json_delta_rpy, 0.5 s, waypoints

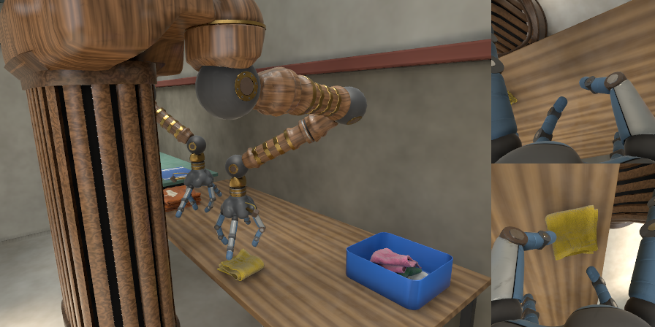R 362 108 111, 0 1 -100, -61 79 0, 88, tips 0 -54 179, 146 0 157, 0 53 179, -144 0 160. L 397 425 149, 0 0 -100, -34 94 0, 40, tips 0 29 179, 146 0 157, 0 -30 179, -146 0 157. Base. Camera -314 -770 649, 62 76 -22, 77 -64 -4

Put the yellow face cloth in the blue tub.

{"right": {"position": {"x": 2.1, "y": -20.8, "z": 1.4}, "rotation": {"roll": -0.3, "pitch": 0.1, "yaw": 5.8}, "thumb": {"thumb_x": 0.0, "thumb_y": -0.5, "thumb_z": 0.0}, "index": {"index_x": -0.7, "index_y": 0.0, "index_z": 0.4}, "middle": {"middle_x": 0.0, "middle_y": 0.7, "middle_z": -0.1}, "ring": {"ring_x": -2.4, "ring_y": 0.0, "ring_z": -2.2}}, "left": {"position": {"x": 0.5, "y": 0.4, "z": 0.1}, "thumb": {"thumb_x": 0.0, "thumb_y": 0.1, "thumb_z": 0.0}, "index": {"index_x": -0.7, "index_y": 0.0, "index_z": 0.6}, "middle": {"middle_x": 0.0, "middle_y": -0.1, "middle_z": 0.0}, "ring": {"ring_x": -0.1, "ring_y": 0.0, "ring_z": -0.1}}, "base": {"forward": 0.1, "left": 0.3, "turn_left": 0.0}}
